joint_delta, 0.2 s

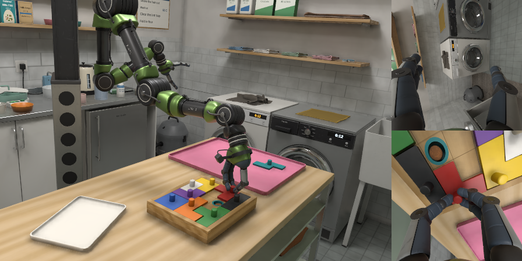R joints 58 28 65 -13 -60 -158, 384 -747 62, -2 8 -100, -22 97 8, 7, tips 0 -14 144, 12 10 146, -12 11 146. L joints 5 -8 138 -2 -106 5, 519 271 274, 88 16 -44, -44 -8 -90, 126, tips 0 75 145, 12 -74 147, -12 -74 147. Torso joints 740. Base. Camera -104 -1622 548, 35 89 -29, 94 -34 7

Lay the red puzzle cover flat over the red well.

R500500500501500500504t500497500i500503500m500503500 B500500500
